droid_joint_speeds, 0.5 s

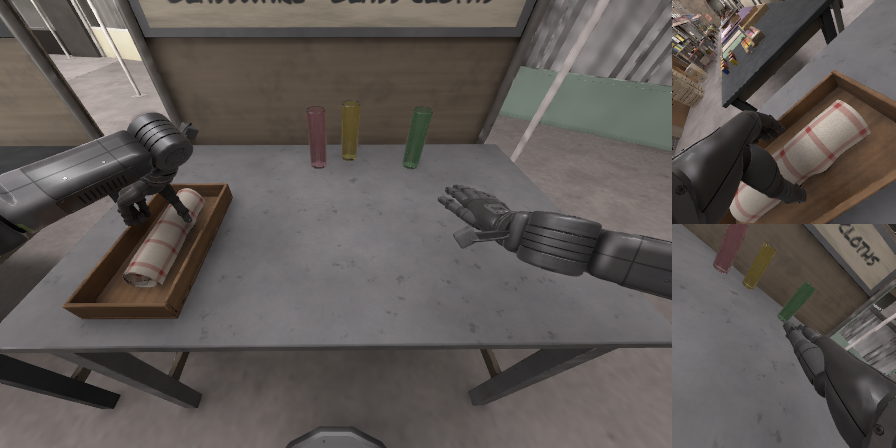R joints 111 70 -109 127 -146 58 -102, 527 -269 77, 31 0 -95, 95 0 31, 29, tips 56 104 74, 26 143 97, 5 153 102, -17 145 98, -40 123 85. L joints 100 48 -89 83 57 -109 113, 576 396 80, 0 0 -100, -10 -99 0, 87, tips 15 4 125, 21 -98 125, 4 -98 125, -13 -99 122, -28 -97 106. Torso joints 186. Base. Head 0 36. Camera 160 0 471, 71 0 -71, 0 -100 0

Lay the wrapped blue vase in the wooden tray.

[-0.01, 0.00, 0.00, 0.00, -0.01, 0.00, 0.00, 0.70, 0.000, 0.000, 0.000, 0.000, 0.000, 0.000, 0.000, 0.000, 0.000, 0.000, 0.000, 0.000, 0.000, 0.000, 0.000, 0.67, 0.07, -0.46, 0.50, 0.30, 0.05, -0.05, 0.09, 0.000, 0.000, 0.000, 0.000, 0.000, 0.000, 0.000, 0.000, 0.000, 0.000, 0.000, 0.000, 0.000, 0.000, 0.000, 0.002, 0.000, 0.000, 0.000, 0.00, 0.00]
